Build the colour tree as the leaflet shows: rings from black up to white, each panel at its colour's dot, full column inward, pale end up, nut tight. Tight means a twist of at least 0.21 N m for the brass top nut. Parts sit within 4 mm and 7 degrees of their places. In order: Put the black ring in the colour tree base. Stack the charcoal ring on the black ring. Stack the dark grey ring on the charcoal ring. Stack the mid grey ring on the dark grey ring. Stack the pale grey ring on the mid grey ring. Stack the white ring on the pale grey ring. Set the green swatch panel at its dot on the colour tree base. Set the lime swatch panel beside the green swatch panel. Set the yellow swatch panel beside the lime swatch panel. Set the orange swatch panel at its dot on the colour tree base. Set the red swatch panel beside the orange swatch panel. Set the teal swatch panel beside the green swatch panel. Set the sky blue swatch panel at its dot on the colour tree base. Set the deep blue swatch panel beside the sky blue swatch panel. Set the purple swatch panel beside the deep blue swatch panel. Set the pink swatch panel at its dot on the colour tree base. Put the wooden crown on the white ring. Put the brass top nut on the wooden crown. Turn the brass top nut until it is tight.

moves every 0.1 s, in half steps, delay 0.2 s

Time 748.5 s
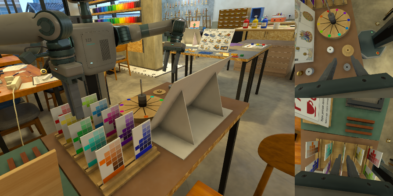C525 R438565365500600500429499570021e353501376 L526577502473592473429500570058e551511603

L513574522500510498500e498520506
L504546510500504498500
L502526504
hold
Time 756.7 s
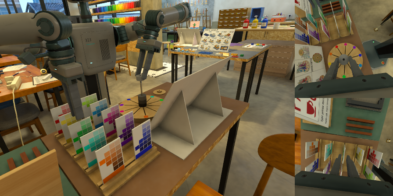C525 R437565365500600500429499570021e353501376 L485561441470593477438500579040e547492530

L500512504
L500512504
L500512504
L500512504
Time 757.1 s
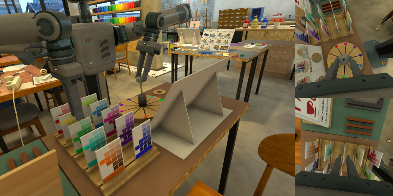C525 R437565365500600500429499570021e353501376 L485563441470593477438500579040e548494530

L500510504
L500498504500500500500
hold
hold
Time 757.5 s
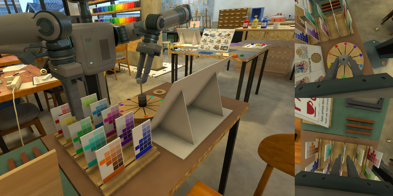C525 R437565365500600500429500570021e353501376 L485564441470592476438500579040e548495530

hold
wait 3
L500496502
L498494502500500498500
hold
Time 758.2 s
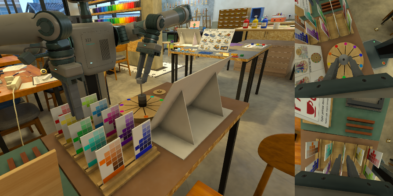C525 R437565365500600500429499570021e353501376 L485564441470593477438500579040e548495530

hold
L500498502
L500500502
L500504502
L500506502
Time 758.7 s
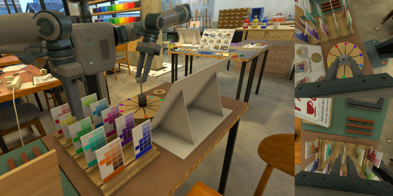C525 R437565365500600500429499570021e353501376 L485564441471593477438501579040e548494529

L500508504
L500506504
L500504504
L500502502
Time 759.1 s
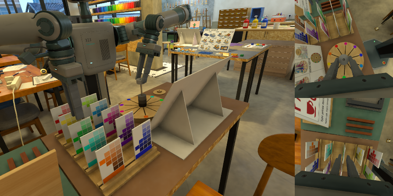C525 R437565365500600500429499570021e353501376 L485565441471593477438500579040e548495529

hold
hold
hold
L500506504
L500516504
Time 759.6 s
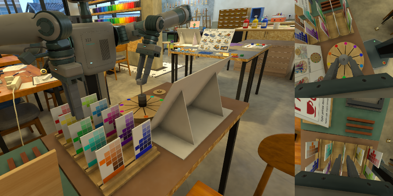C525 R437565365500600500429499570021e353501376 L485566440471593477438500579040e548495529

L500540504
L500560502
L500570502
L500566504
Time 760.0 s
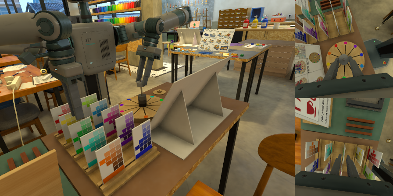C525 R437565365500600500429499570021e353501376 L485569441471593477438500579040e548497529

L498548504500500500500
L498530504
hold
L500506502500500500515
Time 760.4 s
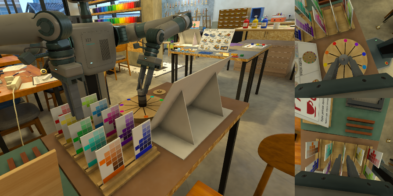C525 R437565365500600500429499570021e353501376 L485580441471593477438500579040e549503528

hold
hold
hold
hold
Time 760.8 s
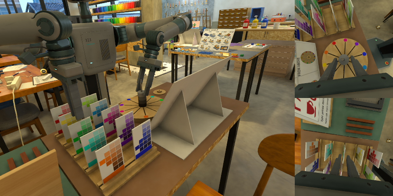C525 R437565365500600500429499570021e353501376 L485581441471593477438500579055e549504527

hold
L502488504e498490500
L508474506500498500500
L526446511500492500500
L551426519500484500500
L587424530500474500500
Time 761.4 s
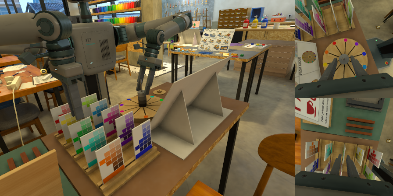C525 R437565365500600500429499570021e353501376 L486579441471593477438500578055e549503528

L617440541500466500500
L643464550500458500500e525490609
L658482554500454500503e523498615
L664494556500452500500e519506612
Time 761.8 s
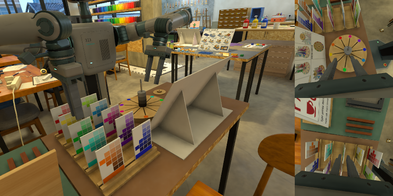C525 R437565365500600500429499570021e353501376 L500568445475593473427500568055e552498539

L666498555500450500500e515514604
L666498555500450500500e508510590
L666500555500450498500
L664508556500450498500
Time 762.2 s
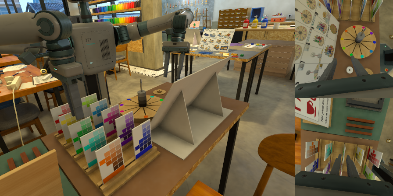C525 R437565365500600500429499570021e353501376 L527567454482593467411500546058e555498558

L662522556500452498500
L651554552500454498500
L637582546500460498500
L607604535500468498500e506548514
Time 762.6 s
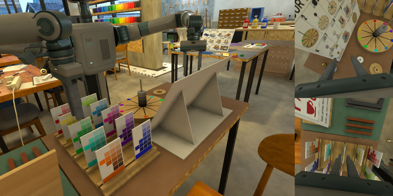C525 R437565365500600500429499570021e353501376 L554569462492593463402499519058e556501571

L579612528502476498500e506546502
L546600517500486498500
L522580509500492498500
L508550504
